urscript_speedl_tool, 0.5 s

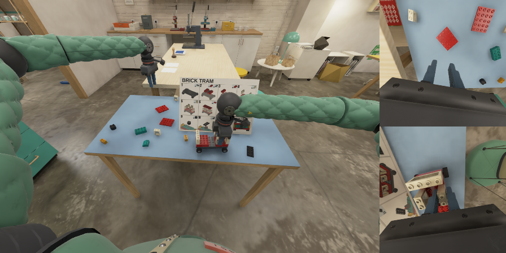R 144 473 398, 0 100 0, 2 0 -100, 20. L -237 362 775, 0 100 0, -33 0 -95, 29. Base. Head 6 43. Camera 543, 0 69 72, 100 0 0

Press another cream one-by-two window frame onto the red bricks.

speedl(in_tool([0.000, 0.000, -0.037, 0.00, 0.00, 0.00]), a=5) # right
rq_move(198) # right
speedl(in_tool([0.025, -0.023, -0.013, 0.00, 0.00, 0.00]), a=5) # left
rq_move(187) # left
set_base([0.000, 0.000, 0.000])
set_head([0.00, 0.00])
